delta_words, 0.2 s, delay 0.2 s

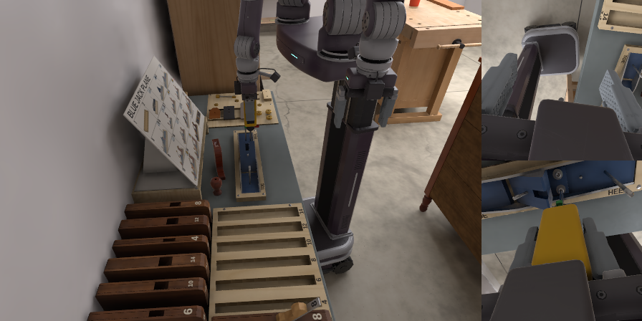R 6 532 937, 1 100 -1, -4 1 100, 46. L 266 393 637, 0 100 1, -100 -1 4, 94. Base. Camera 716, -3 62 79, 100 5 0

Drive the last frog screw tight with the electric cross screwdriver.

R left 1 down 2 close 10 L right 0 tipaway 0 B500500500
